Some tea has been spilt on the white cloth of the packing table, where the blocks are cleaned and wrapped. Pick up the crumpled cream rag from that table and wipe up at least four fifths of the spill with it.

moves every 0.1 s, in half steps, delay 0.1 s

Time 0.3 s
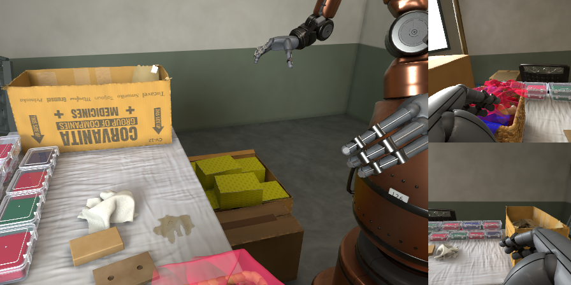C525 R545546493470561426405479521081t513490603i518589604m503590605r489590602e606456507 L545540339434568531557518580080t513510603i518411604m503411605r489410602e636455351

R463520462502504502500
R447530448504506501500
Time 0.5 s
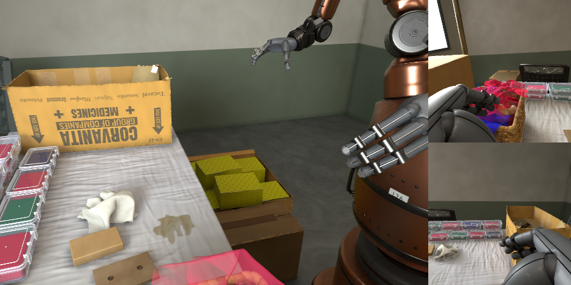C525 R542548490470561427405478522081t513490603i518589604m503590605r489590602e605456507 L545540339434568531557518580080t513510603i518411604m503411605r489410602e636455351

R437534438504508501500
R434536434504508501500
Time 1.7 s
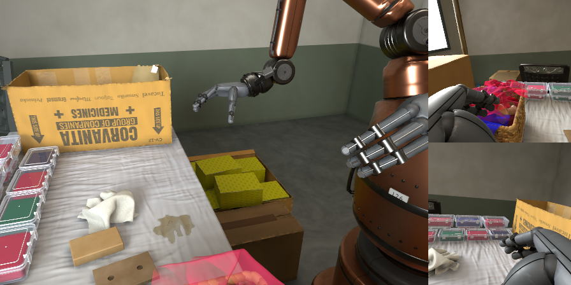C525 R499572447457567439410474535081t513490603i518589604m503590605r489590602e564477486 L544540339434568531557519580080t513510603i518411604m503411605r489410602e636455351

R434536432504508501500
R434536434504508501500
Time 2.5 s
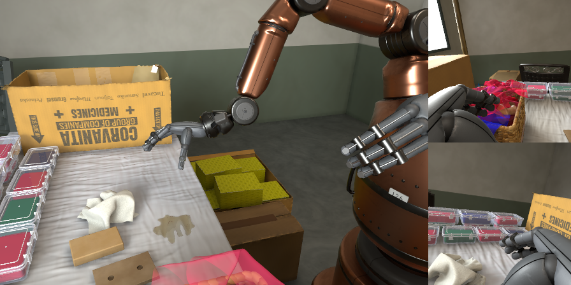C525 R471588419450570448414471543081t513490603i518589604m503590605r489590602e552501458 L544540339434568531557518580080t513510603i518411604m503411605r489410602e636455351

R478510477
R493504493500502502500
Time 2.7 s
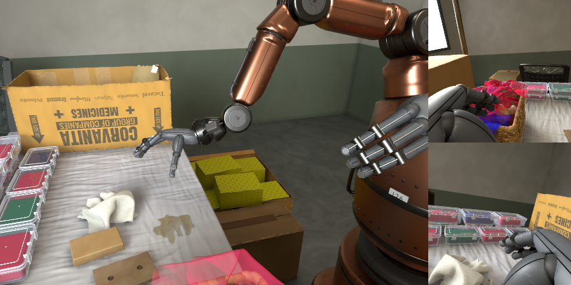C525 R467590415450570449415470543081t513490603i518589604m503590605r489590602e552506454 L544540339434568531557518580080t513510603i518411604m503411605r489410602e636455351

hold
hold
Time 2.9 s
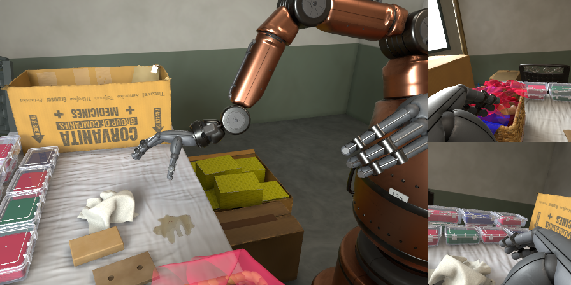C525 R467591415449570450415470544081t513490603i518589604m503590605r489590602e552507453 L544540339434568531557518580080t513510603i518411604m503411605r489410602e636455351

R498500498
R483508495498500500500
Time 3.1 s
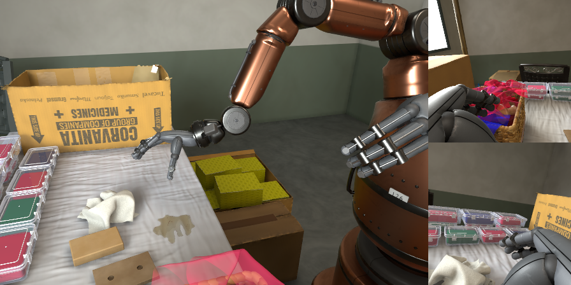C525 R467591415449570450415470544081t513490603i518589604m503590605r489590602e552507453 L544540339434568531557518580080t513510603i518411604m503411605r489410602e636455351

R466518491494502501500
R447528489490504502500
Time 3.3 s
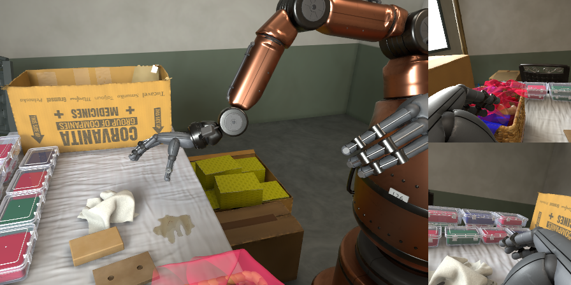C525 R464592414449569449416470544081t513490603i518589604m503590605r489590602e551509452 L545540339434568531557518580080t513510603i518411604m503411605r489410602e636455351

R439536484490504504500
R449540484492504503500
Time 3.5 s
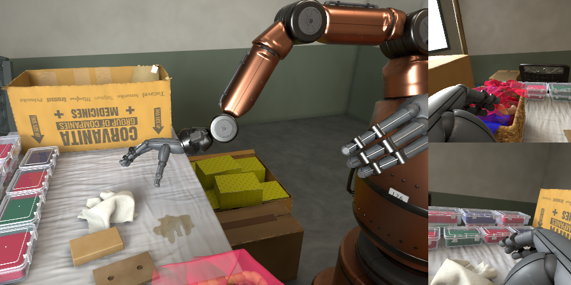C525 R458595412447567447417471547081t513490603i518589604m503590605r489590602e550516452 L544540339434568531557518580080t513510603i518411604m503411605r489410602e636455351

R465540486t500505501i500495501m500495500r500495500
R477542484
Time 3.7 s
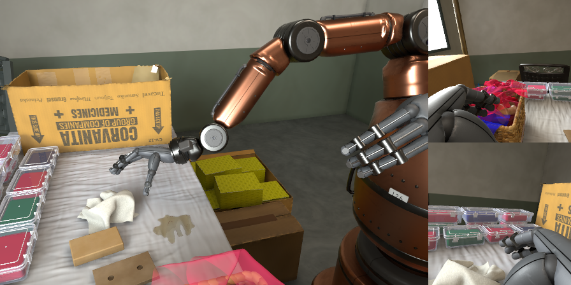C525 R453600411446565446417472549081t513490603i518589604m503590605r489590602e550526450 L544540339434568531557518580080t513510603i518411604m503411605r489410602e636455351

R483544485t500504501i500494501m500495500r500495500
R486542488t500502500i500499500m500499500r500496500
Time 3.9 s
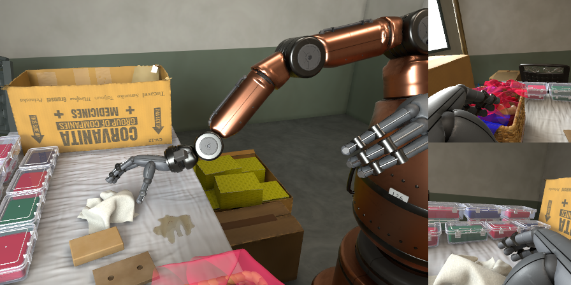C525 R450604409446565446417472549079t513494604i518584605m503585605r490585602e551535448 L544540339434568531557518580080t513510603i518411604m503411605r489410602e636455351

R488534490t500511502i500495501m500498500
R495518493t500503500i500499500m500497500
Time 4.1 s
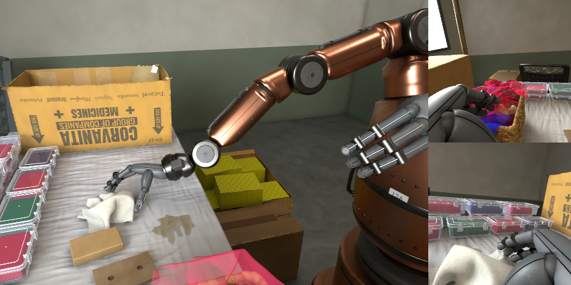C525 R449609408446565446417472549076t513495604i518583605m503585605r490583602e554545447 L544540339434568531557518580080t513510603i518411604m503411605r489410602e636455351

Rt500510501i500494501m500496500r500495500
Rt501518500i500489501m500494500
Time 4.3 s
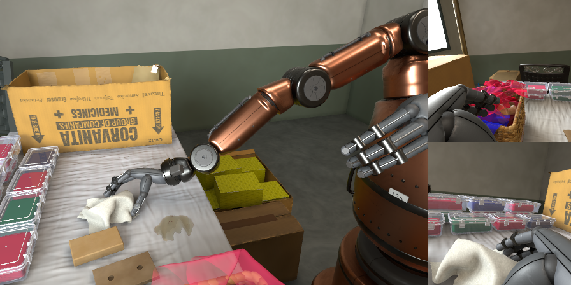C525 R449610407446565446417472549069t513500605i518581606m503583605r490582602e556552446 L544540339434568531557518580080t513510603i518411604m503411605r489410602e636455351

Rt501530498i500483500m500491500r500495500
Rt502533495i499481499m500489500r500496500
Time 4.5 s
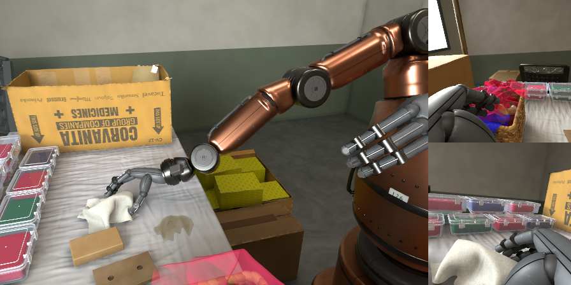C525 R449610407446565446417472549055t513510606i518574607m503579605r490579602e557552446 L544540339434568531557518580080t513510603i518411604m503411605r489410602e636455351

Rt502530489i500478495m500483498r500491500
Rt503527486i500476492m500478496r500480500
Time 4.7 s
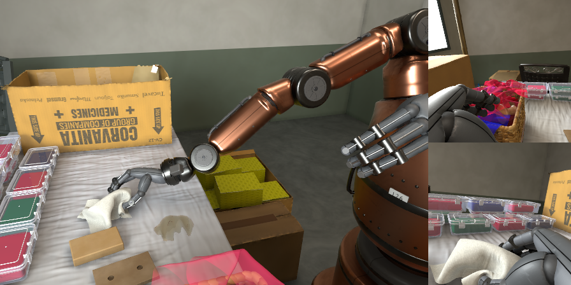C525 R449610407446565446417471549025t514530603i517562606m503572605r490576602e557552446 L544540339434568531557518580080t513510603i518411604m503411605r489410602e636455351

Rt502518490i500481494m500481497r500481500
Rt501511495m500487498r500485500
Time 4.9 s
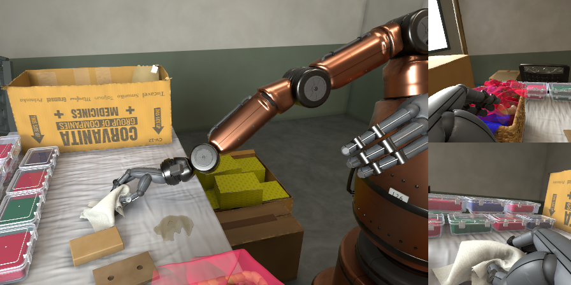C525 R449610407446565446417471549003t515541598i518553603m503559603r490565603e557552446 L544540339434568531557518580080t513510603i518411604m503411605r489410602e636455351

Rt501512494i499485495m500492499r500492500
Rt501514492i499483494m501492498r500494500
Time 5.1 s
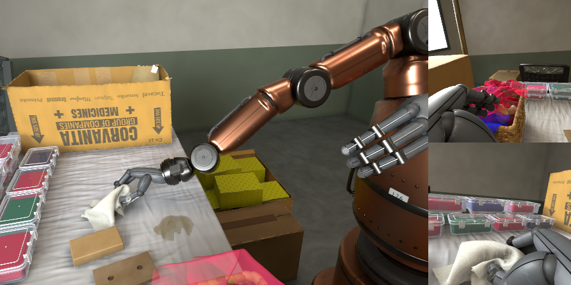C525 R449610407446565446417471549000t515540599i518553604m503554603r490556602e557552446 L544540339434568531557518580080t513510603i518411604m503411605r489410602e636455351

Rt502515492i499482494m501492498r500495500
Rt502516491i499482493m501493498r500495500
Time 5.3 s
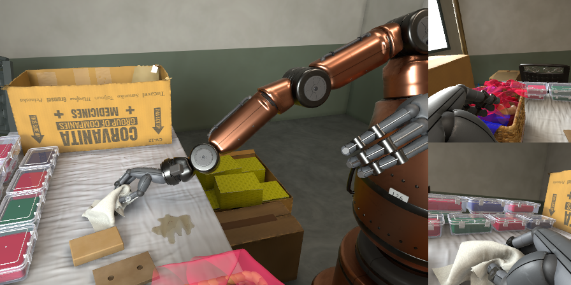C525 R449610407446565446417471549000t515541599i518552604m504552603r490553603e557552446 L544540339434568531557518580080t513510603i518411604m503411605r489410602e636455351

Rt502517491i499481493m500492498r500496500
Rt502518490i498480492m500492497r500496500
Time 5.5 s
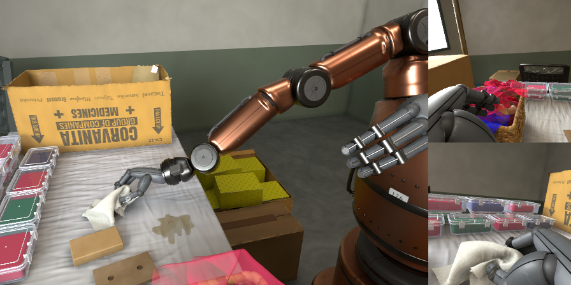C525 R449610407446565446417471549000t515540599i519552605m504551604r490550603e557552446 L544540339434568531557518580080t513510603i518411604m503411605r489410602e636455351

Rm500492497
Rt501519489i496479491m500492497r500497500
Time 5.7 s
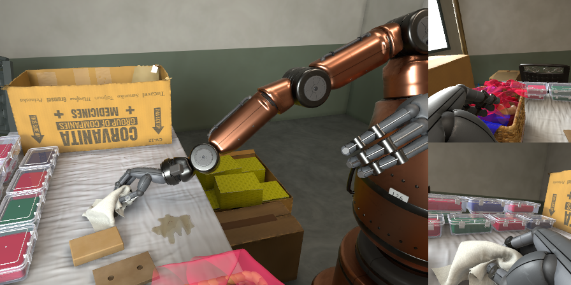C525 R449610407446565446417471549000t515541599i519552605m504549603r490548603e557552446 L544540339434568531557518580080t513510603i518411604m503411605r489410602e636455351

hold
R500496500i499478491
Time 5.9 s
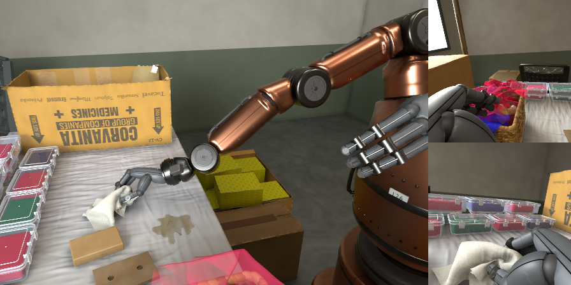C525 R449610407446565446417471549000t515541599i519552605m503548604r490547603e557552446 L544540339434568531557518580080t513510603i518411604m503411605r489410602e636455351

R502484500t502520488m501493497r500498499
R506466497i496478490
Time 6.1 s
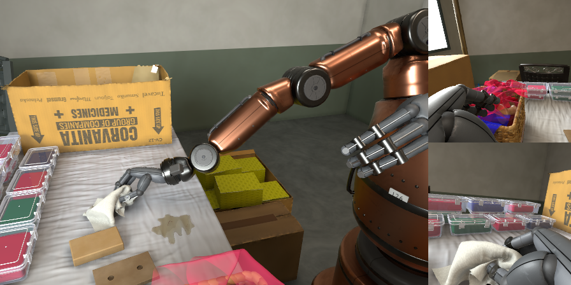C525 R449610407446565446417471549000t514541599i518552606m503547603r490546603e556552446 L544540339434568531557518580080t513510603i518411604m503411605r489410602e636455351

R511444494i500476490
R521432492500498500500m501493497r500499500
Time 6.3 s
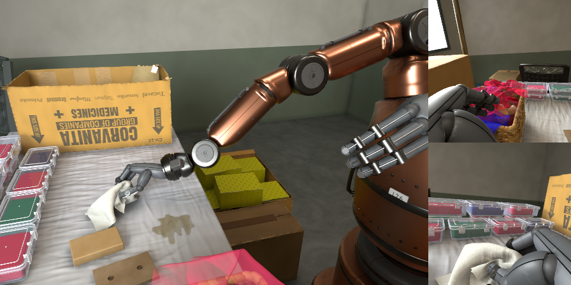C525 R449606407446565446418471549000t515542600i519552606m503547603r490545602e554545446 L544540339434568531557518580080t513510603i518411604m503411605r489410602e636455351

R542440485500494498500t502520488
R565460475502492498500t502521488r500499500
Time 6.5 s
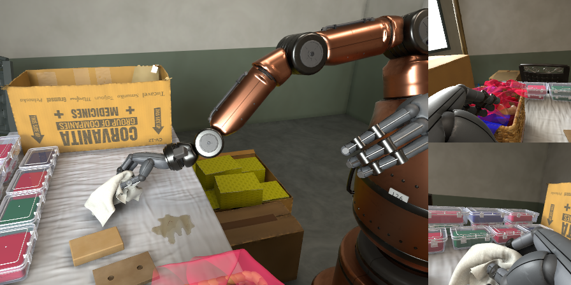C525 R452598406446565446417471548000t515541600i517552606m504546604r490544602e552533446 L544540339434568531557518580080t513510603i518411604m503411605r489410602e636455351

R574478469502490498500e506424489
R572490470502490498500i499475489r500499500
